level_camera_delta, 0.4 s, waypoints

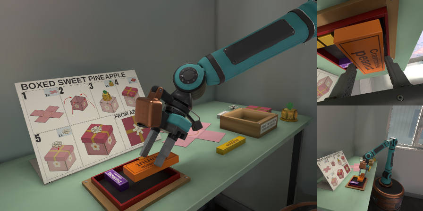R -30 260 502, -50 78 -38, 61 1 -79, 54. Camera 335, -1 24 97, 100 5 0

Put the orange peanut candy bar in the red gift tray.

R491507477499494501497
